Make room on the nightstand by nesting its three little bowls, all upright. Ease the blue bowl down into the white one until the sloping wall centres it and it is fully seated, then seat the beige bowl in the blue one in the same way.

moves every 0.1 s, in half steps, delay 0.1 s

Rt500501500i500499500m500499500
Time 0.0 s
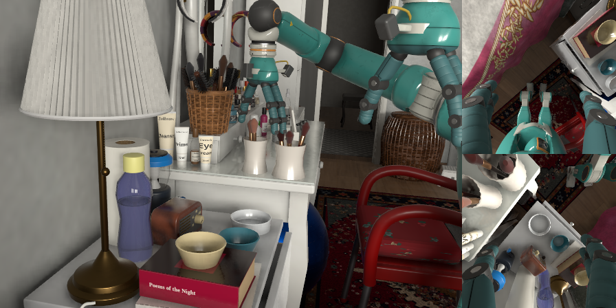C515 R517542501500600499553500415126t500425646i512574647m488574647e566505553 L558523389500600500447500585126t500575645i512426647m488426647e615481344

R497506491t500509500i500491500m500491500
R493518481t500512500i500488500m500488500
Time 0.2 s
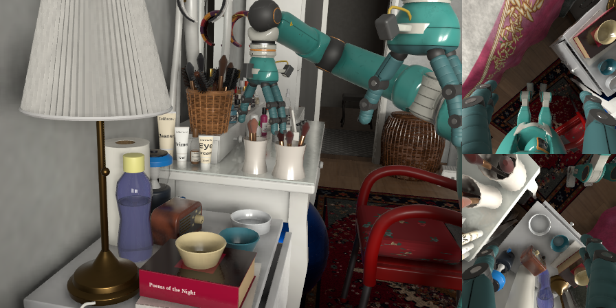C515 R517543501500600499553500415126t500427646i512571647m488571647e566505553 L558523389500600500447500585126t500575645i512426647m488426647e615481344

R488532463t500511500i500489500m500489500
R484544451t500508499i500496499m500496499
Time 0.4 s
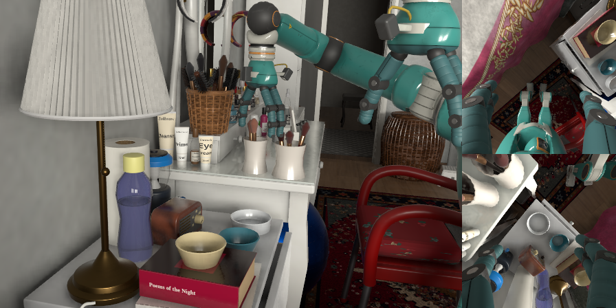C515 R516546497500600499553500415109t500436646i512562647m488562647e564505551 L558523389500600500447500585126t500575645i512426647m488426647e615481344

R482554440t500505500i500496500m500496500
R479562433t500499500i500499500m500499500
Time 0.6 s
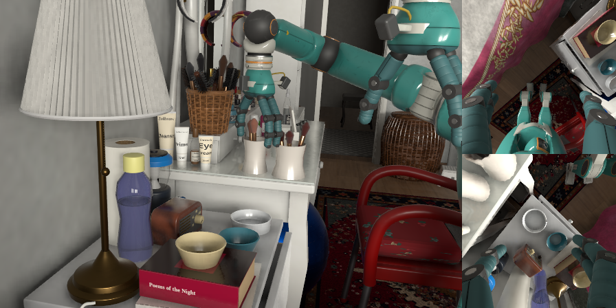C515 R514552491500600500553500415104t500440646i512561647m488561647e560505548 L558523389500600500447500585126t500575645i512426647m488426647e615481344

R477568433t500499501i500496500m500496500
R479572435t500500499i500498500m500498500
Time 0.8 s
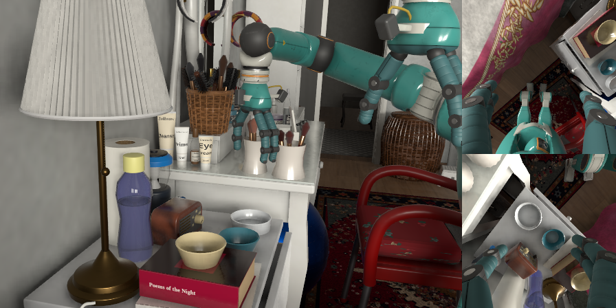C515 R511559483500600500553500415104t500439646i512559647m488559647e556505543 L558523389500600500447500585126t500575645i512426647m488426647e615481344

R482576442t500501500
R483580446t500506500i500496500m500496500e468500454
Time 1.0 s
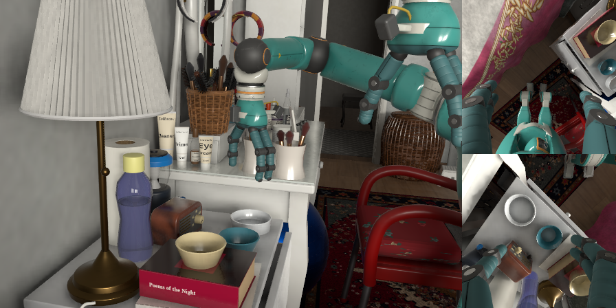C515 R509568477500600500553500415101t500440646i512558647m488558647e551506538 L558523389500600500447500585126t500575645i512426647m488426647e615481344

R485576457t500501500i500499500m500499500e470500454
R488566467500502502500t500505500i500496500m500496500e476500461
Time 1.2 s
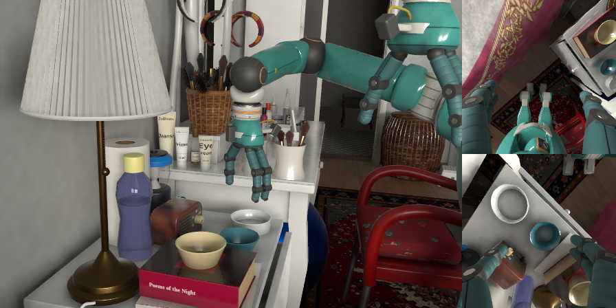C515 R508576471500600500553500415097t500442646i512556647m488556647e548505532 L558523389500600500447500585126t500575645i512426647m488426647e615481344

R494556479t500499500i500501500m500501500
R496536487
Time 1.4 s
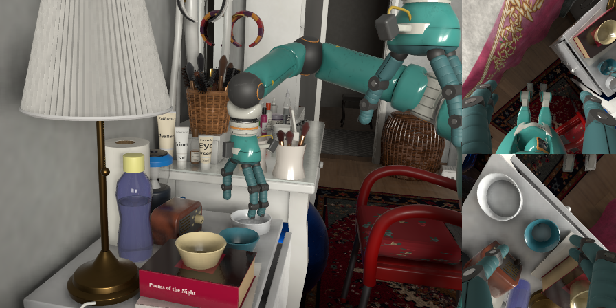C515 R507583469500600500552500415095t500443646i512555647m488555647e546506529 L558523389500600500447500585126t500575645i512426647m488426647e615481344

R499522494i500502500m500502500
hold
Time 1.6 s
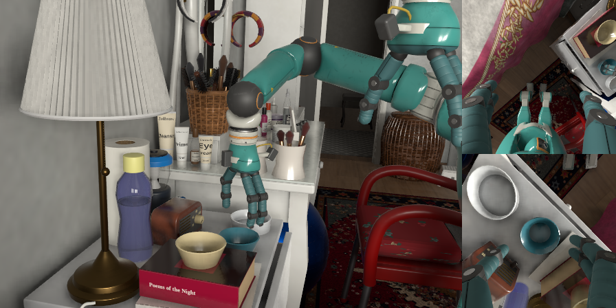C515 R507585468500600500552500415098t500442646i512557647m488557647e545506528 L558523389500600500447500585126t500575645i512426647m488426647e615481344

hold
R500502500
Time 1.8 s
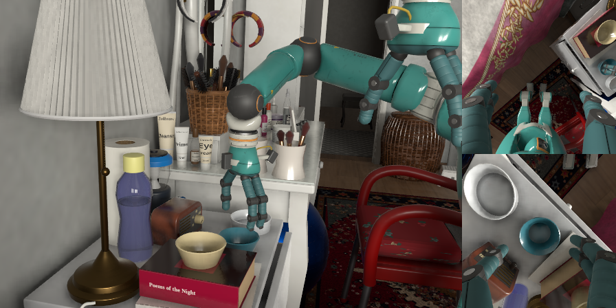C515 R507586468500600500552500415098t500441646i512557647m488557647e545506528 L558523389500600500447500585126t500575645i512426647m488426647e615481344

R500514500
R500530500
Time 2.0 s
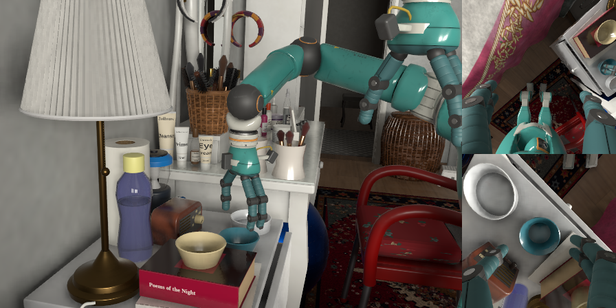C515 R507587468500600500552500415099t500441646i512557647m488557647e545506528 L558523389500600500447500585126t500575645i512426647m488426647e615481344

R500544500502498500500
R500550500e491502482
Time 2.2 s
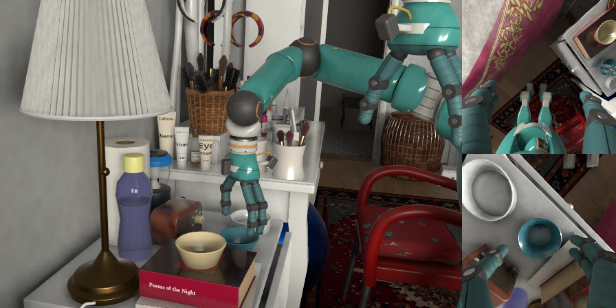C515 R507592468500600500553500415099t500441646i512557647m488557647e544507526 L558523389500600500447500585126t500575645i512426647m488426647e615481344

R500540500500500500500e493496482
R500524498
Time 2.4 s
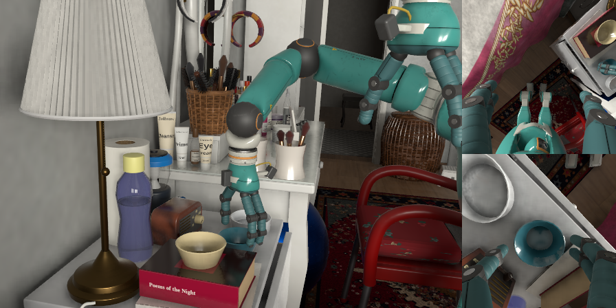C515 R506596468500600501553501415099t500441646i512557647m488557647e543507524 L558523389500600500447500585126t500575645i512426647m488426647e615481344

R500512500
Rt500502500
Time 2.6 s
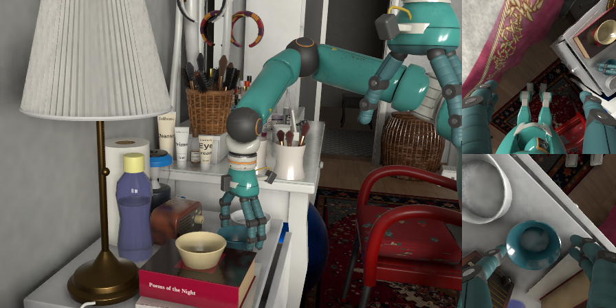C515 R506598468500600501553501415100t500440646i512557647m488557647e543507524 L558523389500600500447500585126t500575645i512426647m488426647e615481344

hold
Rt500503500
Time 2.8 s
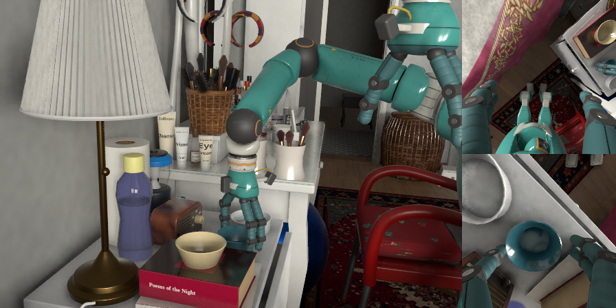C515 R506598468500600501553501415100t500440645i512557647m488557647e543507524 L558523389500600500447500585126t500575645i512426647m488426647e615481344

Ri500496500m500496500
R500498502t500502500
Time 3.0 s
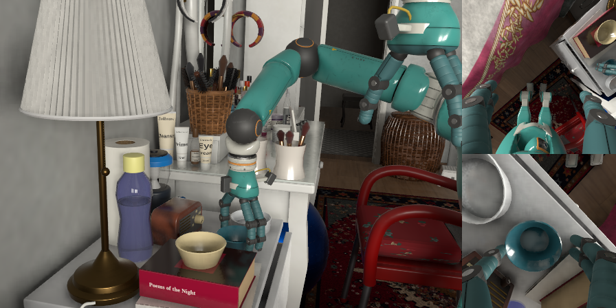C515 R506598468500600500553500415099t500440645i512556647m488556647e543507524 L558523389500600500447500585126t500575645i512426647m488426647e615481344

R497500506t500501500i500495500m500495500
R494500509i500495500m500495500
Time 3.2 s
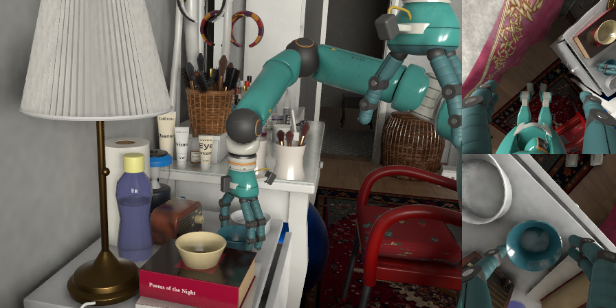C515 R506598468500600500553500415096t500441645i512553647m488553647e543507524 L558523389500600500447500585126t500575645i512426647m488426647e615481344

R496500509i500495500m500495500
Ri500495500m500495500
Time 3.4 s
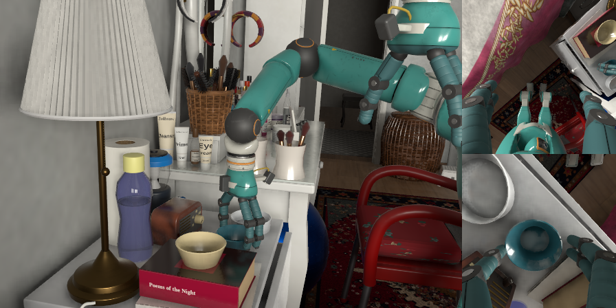C515 R506598469500600500553500415093t500440645i512551647m488551647e543507525 L558523389500600500447500585126t500575645i512426647m488426647e615481344

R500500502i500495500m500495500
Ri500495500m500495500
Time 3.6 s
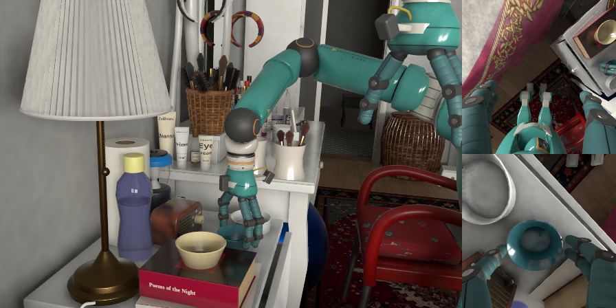C515 R506598470500600500553500415090t500441645i512548647m488548647e543507525 L558523389500600500447500585126t500575645i512426647m488426647e615481344

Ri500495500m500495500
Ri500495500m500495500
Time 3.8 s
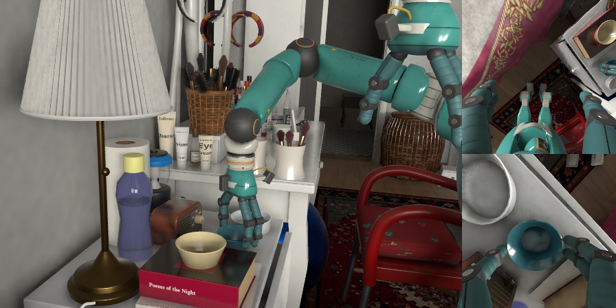C515 R506598470500600500553500415086t500441645i512544647m488544647e543507525 L558523389500600500447500585126t500575645i512426647m488426647e615481344

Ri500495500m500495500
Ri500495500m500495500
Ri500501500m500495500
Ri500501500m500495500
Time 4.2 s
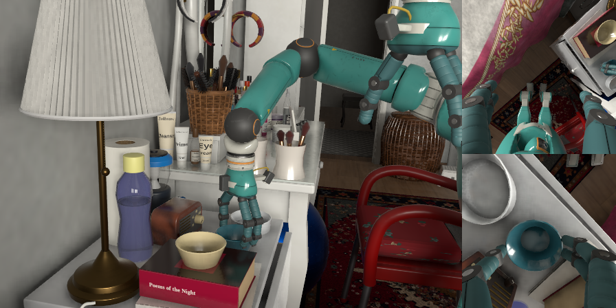C515 R506598470500600500553500415084t500440645i512543647m488540647e543507525 L558523389500600500447500585126t500575645i512426647m488426647e615481344

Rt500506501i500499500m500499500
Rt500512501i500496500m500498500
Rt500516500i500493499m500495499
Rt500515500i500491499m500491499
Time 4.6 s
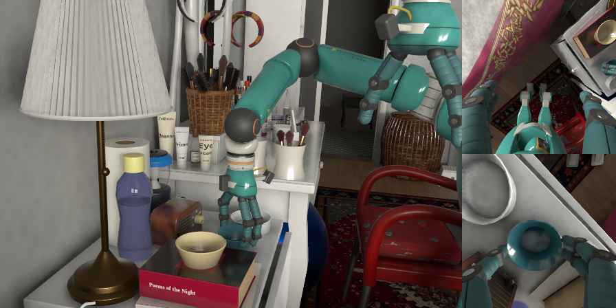C515 R506598470500600500553500415081t500444645i512543647m488541647e543507525 L558523389500600500447500585126t500575645i512426647m488426647e615481344

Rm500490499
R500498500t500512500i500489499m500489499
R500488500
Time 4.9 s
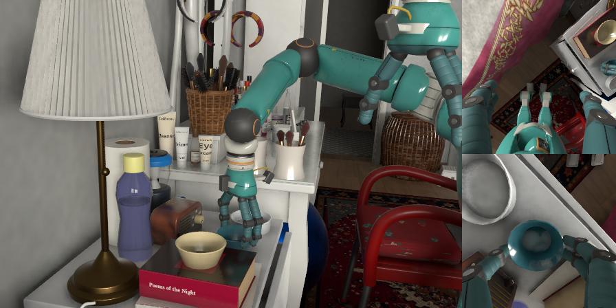C515 R506598470500600500553500415080t500445645i512543647m488541647e543507525 L558523389500600500447500585126t500575645i512426647m488426647e615481344

R500474502
R503458509
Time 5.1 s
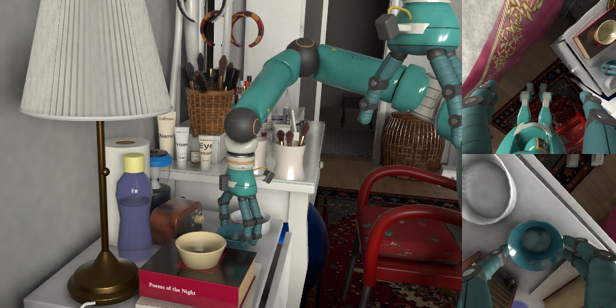C515 R506596470500600500553500415080t500445645i512543646m488541647e544506526 L558523389500600500447500585126t500575645i512426647m488426647e615481344

R506450521
R514458545
